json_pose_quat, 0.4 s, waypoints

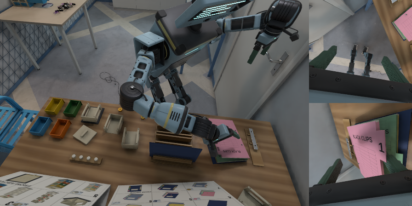R 641 -236 889, 41 63 -66, -36 -56 -75, 93. L 475 98 1115, 0 0 -100, 0 -100 0, 110. Base. Camera 696 -721 1583, -49 40 -78, 62 79 2
{"right": {"position": [0.641, -0.236, 0.889], "rotation": [0.394, -0.874, 0.258, -0.117], "gripper": 0.093}, "left": {"position": [0.475, 0.098, 1.115], "rotation": [0.000, -1.000, 0.000, 0.000], "gripper": 0.110}, "base": [0.000, 0.000, 0.000]}

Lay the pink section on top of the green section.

{"right": {"position": [0.638, -0.241, 0.862], "rotation": [0.258, -0.923, 0.275, -0.081], "gripper": 0.100}, "left": {"position": [0.475, 0.099, 1.115]}}
